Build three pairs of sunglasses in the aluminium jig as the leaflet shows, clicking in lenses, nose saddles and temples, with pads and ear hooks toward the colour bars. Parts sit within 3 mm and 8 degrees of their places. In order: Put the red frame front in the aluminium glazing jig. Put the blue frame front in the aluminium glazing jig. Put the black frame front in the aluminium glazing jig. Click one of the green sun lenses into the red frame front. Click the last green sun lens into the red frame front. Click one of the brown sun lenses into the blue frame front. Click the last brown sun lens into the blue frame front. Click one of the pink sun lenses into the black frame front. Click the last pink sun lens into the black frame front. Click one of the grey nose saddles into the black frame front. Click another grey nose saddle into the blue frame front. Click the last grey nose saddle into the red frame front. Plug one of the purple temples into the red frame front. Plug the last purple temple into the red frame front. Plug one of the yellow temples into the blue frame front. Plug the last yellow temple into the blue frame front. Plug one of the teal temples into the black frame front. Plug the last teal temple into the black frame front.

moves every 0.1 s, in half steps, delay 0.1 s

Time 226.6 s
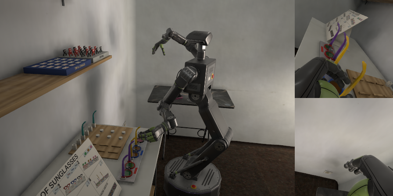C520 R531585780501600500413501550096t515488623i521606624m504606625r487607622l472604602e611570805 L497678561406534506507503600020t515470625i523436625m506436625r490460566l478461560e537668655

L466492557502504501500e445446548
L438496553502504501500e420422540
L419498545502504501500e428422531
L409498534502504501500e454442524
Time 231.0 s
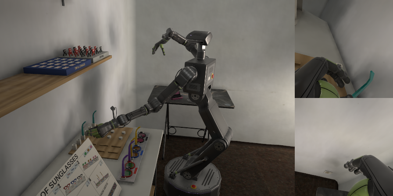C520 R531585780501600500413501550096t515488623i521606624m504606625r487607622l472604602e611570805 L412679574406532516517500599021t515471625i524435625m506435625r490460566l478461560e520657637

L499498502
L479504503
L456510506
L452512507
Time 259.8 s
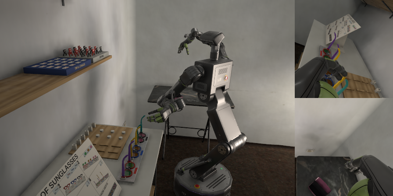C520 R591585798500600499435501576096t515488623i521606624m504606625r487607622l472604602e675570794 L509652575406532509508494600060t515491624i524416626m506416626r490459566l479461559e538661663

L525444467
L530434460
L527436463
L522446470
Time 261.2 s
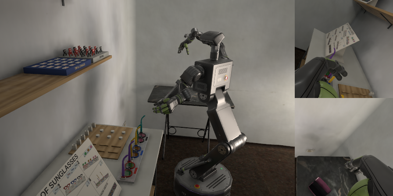C520 R591585797500600499435501576096t515488623i521606624m504606625r487607622l472604602e675570794 L517632563406532509508494600060t515491624i524416626m506416626r490459566l479461559e535659637

hold
hold
hold
hold
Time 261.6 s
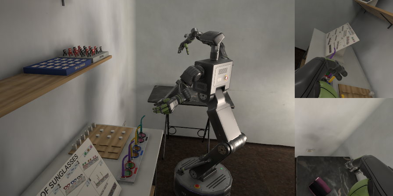C520 R591585797500600499435501576096t515488623i521606624m504606625r487607622l472604602e675570794 L517632563406532509508494600060t515491624i524416626m506416626r490459566l479461559e535659637

hold
hold
hold
hold
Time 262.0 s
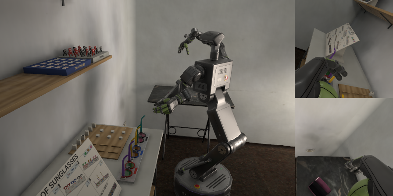C520 R591585797500600499435501576096t515488623i521606624m504606625r487607622l472604602e675570794 L517632563406532509508494600060t515491624i524416626m506416626r490459566l479461559e535659637

done
